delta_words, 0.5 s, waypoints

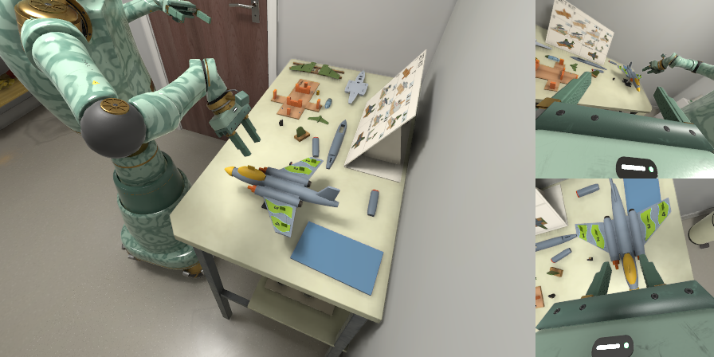R -56 533 591, 49 85 -21, -40 0 -92, 50. L -271 412 1142, 71 12 -70, -63 -35 -70, 110. Base. Camera 1540, -1 75 66, 100 2 0

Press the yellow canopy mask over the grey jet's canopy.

done
